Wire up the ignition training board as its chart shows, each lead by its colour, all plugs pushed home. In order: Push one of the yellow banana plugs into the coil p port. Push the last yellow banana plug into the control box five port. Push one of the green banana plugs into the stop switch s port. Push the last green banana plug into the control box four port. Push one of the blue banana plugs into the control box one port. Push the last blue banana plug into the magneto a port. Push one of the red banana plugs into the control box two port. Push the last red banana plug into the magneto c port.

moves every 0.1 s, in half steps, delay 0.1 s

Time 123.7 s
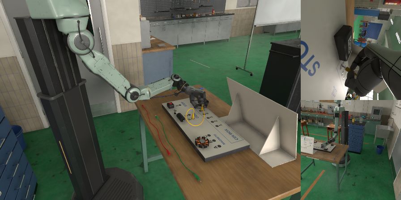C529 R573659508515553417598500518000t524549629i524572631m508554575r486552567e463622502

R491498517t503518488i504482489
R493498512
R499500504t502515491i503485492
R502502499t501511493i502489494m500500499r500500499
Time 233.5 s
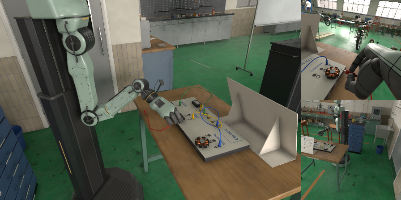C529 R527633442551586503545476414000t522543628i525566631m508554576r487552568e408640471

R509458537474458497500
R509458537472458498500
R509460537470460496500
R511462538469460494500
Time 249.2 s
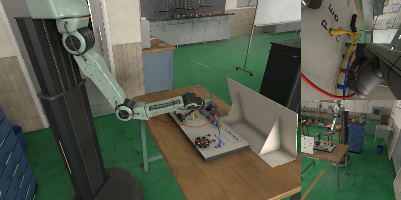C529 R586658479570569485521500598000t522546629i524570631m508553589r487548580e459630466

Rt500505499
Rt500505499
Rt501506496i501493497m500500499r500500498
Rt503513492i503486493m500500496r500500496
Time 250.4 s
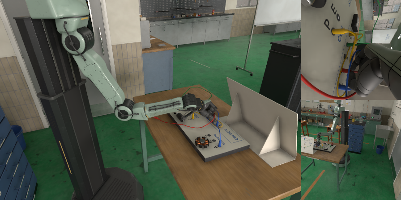C529 R586659479571569485521499598000t520548629i524571631m508553579r487549571e458630466

Rm501500497r500501497
hold
Rm500501498r500501498
R499518498
R499508498500500500500
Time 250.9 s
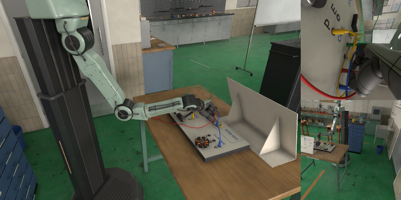C529 R586659479571569485521499598000t520548629i524571631m509554576r487550568e458630466

R499502498t505516490i504483490m500500501r500501501
Rt503504495i502492494m500499506r500499505
R502502499t502492500i500503498m499499510r500497508
Rt501487502i499507500m499501509r500497509
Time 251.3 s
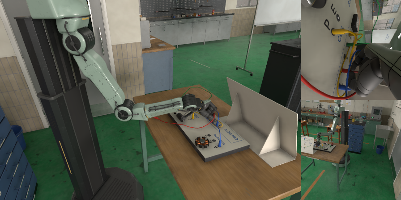C529 R586659479571569486521499598000t521547628i524570631m508553579r487550570e458630466

Rt501486503i499508501r500499507
Rt500488500m500500503r500500505
Rm500500503
Rt500496498i500500499m500499504
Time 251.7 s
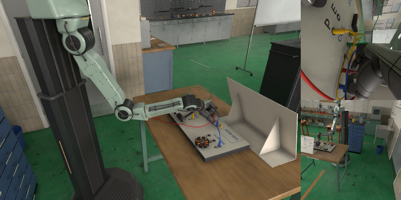C529 R586660479571569485521499598013t522533629i523578631m508554587r487548579e458630466

R490490501i500499499
R470472505t500504499i500496498m500499500r500501499
R451450510t500510498i501492497m500499496r500500496
R434432515t501514496i502488495
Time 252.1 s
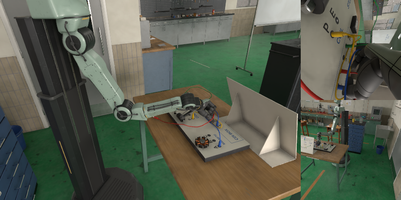C529 R581655479571569485521499598012t522533628i524576629m508552589r487548579e453632466

R422420517m500500496r500500496
R418416518t500496503i499509504m500500503r500500503
R414418519508504498500t499492504i498512505m500500503
R411420518526514495500i498510504
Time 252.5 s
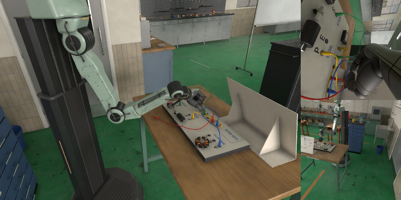C529 R564637483572568486522498598001t523541627i525572628m508552587r487548577e442636468

R403436518539520497500m500501502
R394464521545520503500
R388484525545518512500
R386494525544514521500
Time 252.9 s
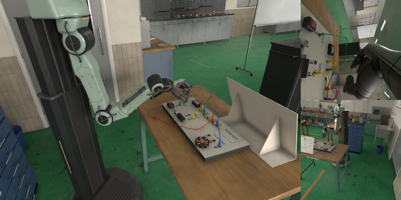C529 R541626488570571496535471589010t522536629i523578630m508552589r487548580e420640470

R393508525540512530500
R402528523537508541500
R422546517533504547500
R447560511528502552500
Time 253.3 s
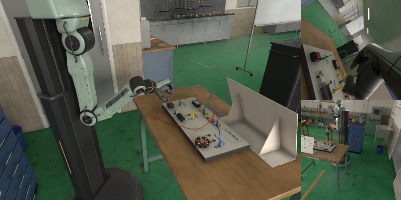C529 R517630494550585514552457574010t522536629i523578630m508553590r487548580e404639473

R467570508523498556500
R480572504518496555500
R488568503514494556500
R490562503513492557500
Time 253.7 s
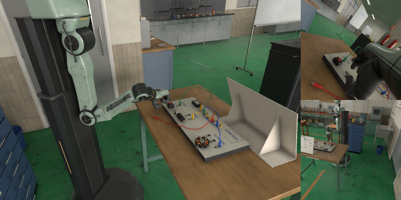C529 R509646496512595529566470569010t522536629i523578630m508553590r487548580e412640471

R494560502511490557500
R500558500510490555500
R502554499507492546500
R502550499505494530500
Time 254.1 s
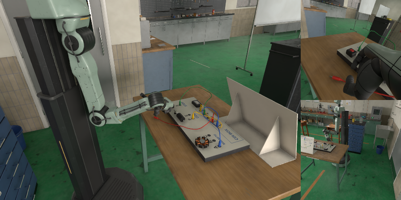C529 R506659497470588537569493572010t522536629i523578630m508553590r487548580e427639468

R500536500501496516500
R500516500
hold
hold
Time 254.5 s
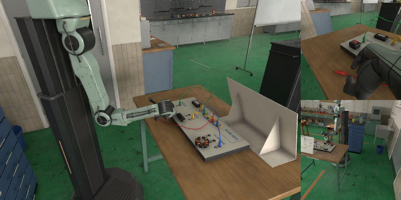C529 R505666497459584537567500574010t522536629i523578630m508553590r487548580e429639468

R489510520499510498500
R478520538500518500500
R474524539500516500500
R480522531499514498500
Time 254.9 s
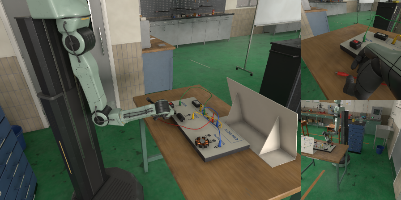C529 R503668502462584540573501568010t522535629i523578630m508553590r487548580e420640470

R487522520
R493520511
R497518505
R499516502502502499500
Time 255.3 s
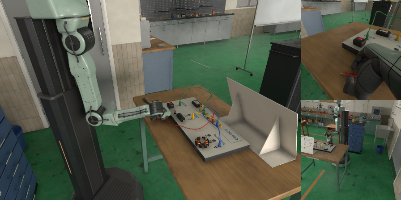C529 R500673506465584541576500565010t522535629i523578630m508553590r487548580e416640471

hold
hold
hold
Rt500502500i500498500
Rt500505500i501495500
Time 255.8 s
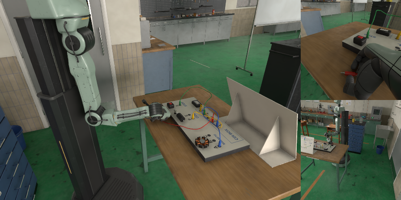C529 R500674507466584542577499564010t522536629i523578630m508553590r487548580e415640471

R500504500
Ri501495500
Ri500495500
Ri500495500
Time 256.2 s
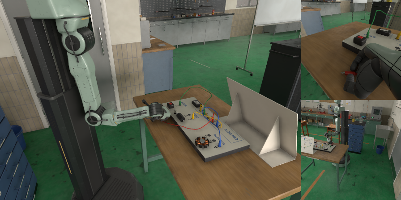C529 R500674507466584542577499564003t523540629i524572631m508553590r487548580e415640471

Rt499501500i500495500
Rt499503500i500495500
Rt499499500i500499500
Rt500506497i501494496m500500498r500500498
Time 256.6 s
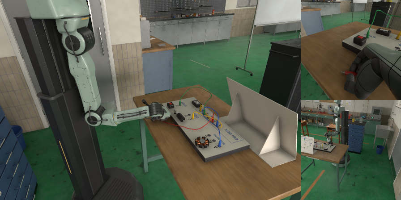C529 R500674507466584542577499564000t523541629i524568631m508553590r487548580e415640471

Rt501513493i503488492m500499496r500500496
Rt502518490i504484489
R498502499t502517491i503485491m500500496r500500496
R498494499t502518491i503483490m500500496r500500497
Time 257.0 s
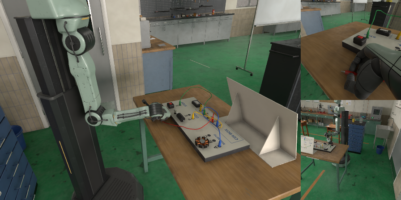C529 R500675507466584542577499564000t523542628i525567630m508552586r486548576e415640471

R498486499m500500496r500500497
R500476500t501514493i503487492m500500496r500501497
R500470500t501510496i502490495m500500496r500501497
R500462500t500508496i501492496m500500496r500501497
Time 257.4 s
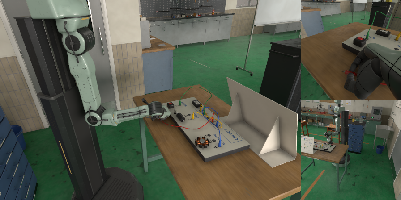C529 R500671507466584542577499564000t523543628i525567630m508552581r486549572e415640471

R500460500m500500496r500501497
R500476500i502492495m500501497r500501497
Rt501508496i502492496
Rm500502499r500501498
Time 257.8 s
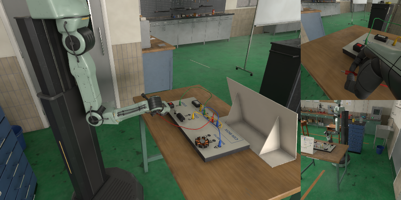C529 R500664506466584542577500564000t523542628i525567631m508553576r486550569e416640471

Rr500502499
Rr500501499
R500498500
hold
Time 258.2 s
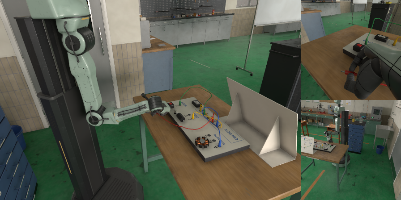C529 R500664507465584542577500564000t523542628i526567631m508554576r486552567e417640471

R500496500499500498500
R500476500499498488500
R498452499497498476500
R499440496496498464500
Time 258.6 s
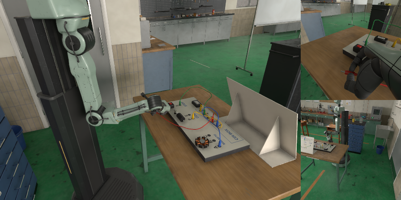C529 R500661506471586541576495565000t523543628i526566631m508554576r486552567e415640471

R502438491495498454500t501509496i501492495
R508438485494498450500t501511495i501490494
R513438481492500450500t502513494i502488493
R520438477490500451500t502514493i502487492
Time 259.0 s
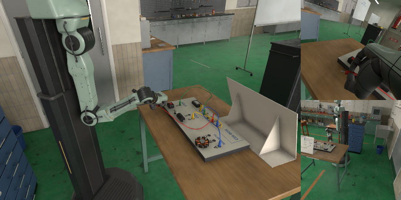C529 R503647504503593536569472566000t523543628i525566631m508554576r486552567e406639472

R526440474488500451500t502516491i502485490
R534444467484502453500t502518490i499483489
R542448458482502453500
R554456449478500454500t503519490i502481488
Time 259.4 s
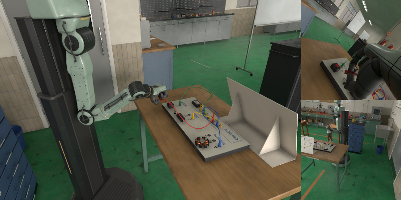C529 R511633497537589526556456570000t523543628i527567631m508554576r486552567e405639473

R564468441472500456500
R573480437470500463500
R576490434470498467500
R578498431467496472500t503517491i504483489
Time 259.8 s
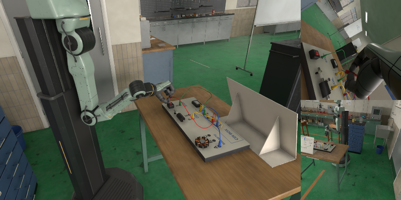C529 R527626482563577509541456580000t523543628i525566631m508554576r486552567e414640471

R577506429466492477500t503519490i504482488
R578514431466488483500
R578524431465486487500
R574538434467482495500
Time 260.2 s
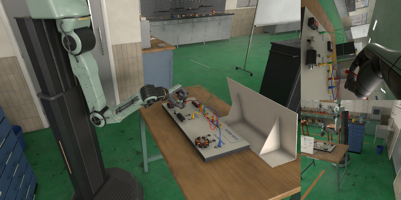C529 R545628466575566496528473592000t523544629i525567631m508554576r486552567e430638464

R569550438471478500500
R563560446474474505500
R558566456478472511500
R554568470484474511500
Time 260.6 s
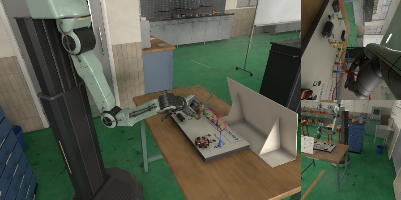C529 R560640453575566497510493599000t523544629i525567631m508554576r486552567e448633455

R549568483491476511500
R541560492494484508500
R533548499
R518528503
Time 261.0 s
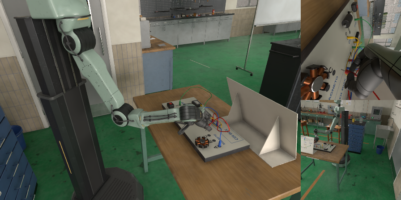C529 R571655450571570504494500600000t523544629i525567632m508554576r486552567e459627451

R505508503
Rt503518490
Rt503514493i503485491m500500499
Rt502510495i502489494r500501499
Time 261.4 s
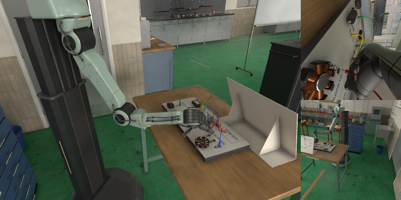C529 R572657450571570503495500600000t523543629i525567631m508554576r486552567e459627451

Rt502508496i502491495
hold
Rr500500501
hold
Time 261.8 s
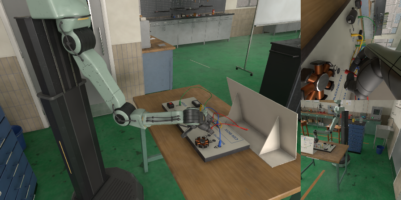C529 R572657450571570503495500600000t524543629i526567632m508554575r486553566e459627451

hold
hold
hold
hold
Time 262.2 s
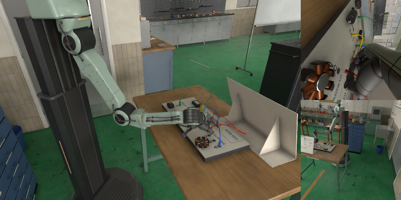C529 R572657450571570503495500600000t524543629i526567632m508554575r486552567e459627451

hold
hold
hold
hold
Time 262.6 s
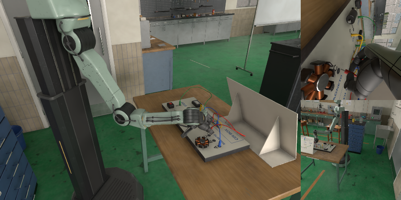C529 R572657450571570503495500600000t524543629i526567632m508554575r486552567e459627451

hold
hold
R512506499
R521514500
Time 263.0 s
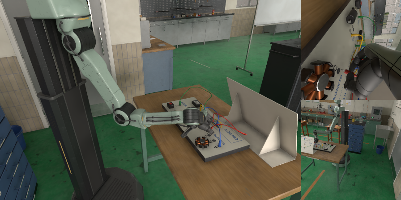C529 R573657450571570503495500600000t524543629i526567632m508554575r486552567e460627451

R515514500
R506510498i501490494m500500501
R500508500
R496508501
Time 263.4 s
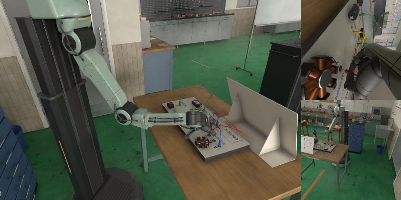C529 R576660450571570503495500600000t524543629i525567632m508554575r486552567e462626451

R492504500
R487502498t501510496r500499500
R484502496t502512494i502488492
R482502497t502514493i502486491
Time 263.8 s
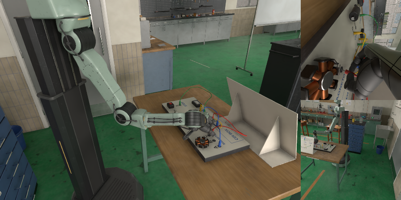C529 R574660450571570503495500600000t523543629i525567632m508554576r486552567e460627451

R482502497t503516492i503484490
R484500496t502517491i502482488
R494502495t503519489i500480486
Rt504519489i503480486
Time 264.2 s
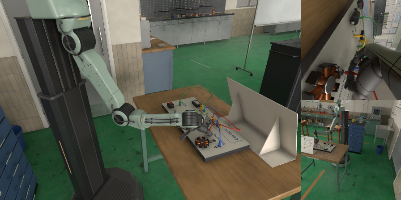C529 R571660449571570503495500600000t522543629i525567632m508554576r486552567e458628452

R502502499t504515492i503484489
Rt503511494i502488492m500500499r500501499
Rt503509496i502490494
hold
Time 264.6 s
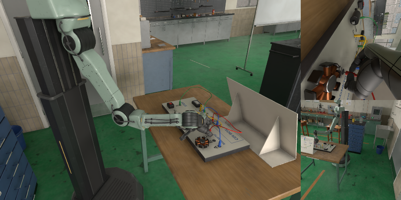C529 R571660449571570503495500600000t523543629i524567632m508554575r486552567e458628451

hold
Rt502511494i502488492m500500501r500499501
Rt503513493i503486491
Rt502509495i502490494
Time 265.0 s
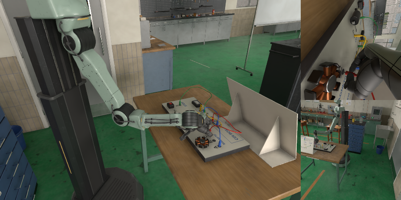C529 R571660449571570503495500600000t524542629i524567632m508554575r486552567e458628451

hold
hold
R500506500t501509496
R500510500
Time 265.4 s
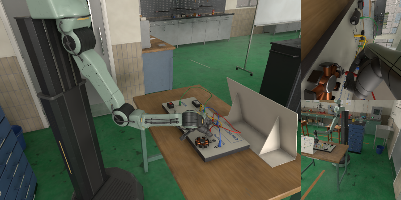C529 R571660449571570503495500600000t524542629i524567632m508554576r486552567e458628451

R499514498t501511495i502488493
R499516498t502513494i503487492
R499514498t502515492i503485490
Rt503517491i504483489
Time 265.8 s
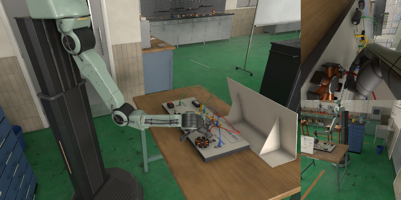C529 R571662449571570503495500600000t523543629i526567632m508554576r486552567e458628452

Rt503518490i502481487
Rt504519489i502480486
Ri504480487
hold
